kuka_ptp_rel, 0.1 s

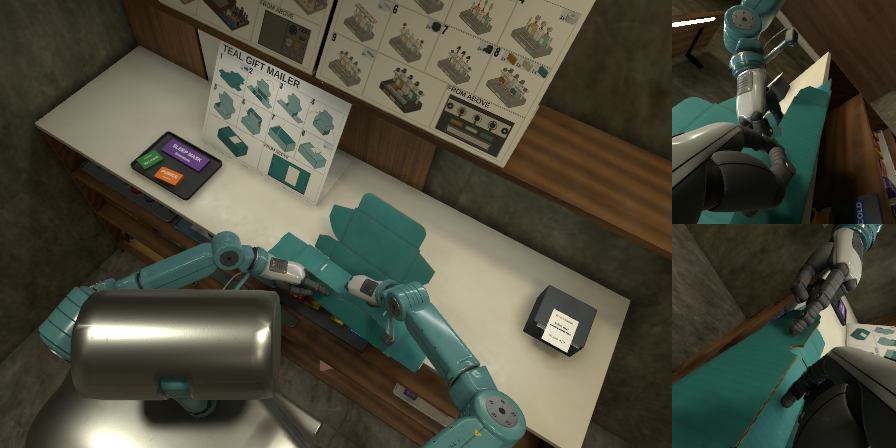R joints 68 28 -87 87 74 -38 -40, 506 -30 817, 29 1 -96, 0 100 1, 36, tips 12 11 124, 14 82 125, 6 44 71. L joints 15 34 -28 110 63 -50 -35, 429 105 827, 16 -28 -95, -46 83 -32, 0, tips 33 -78 94, 27 -112 121, 5 -40 64. Torso joints 313. Base. Camera 17 -193 1945, 47 25 -85, 53 -84 5

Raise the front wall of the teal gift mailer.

R: GRIP(46.5)
L: PTP_REL {A1 -3.19, A2 0.44, A3 0.84, A4 -0.58, A5 6.51, A6 4.67, A7 -7.76}
L: SET_index({index_x 0.3, index_y 1.5, index_z 0.5})
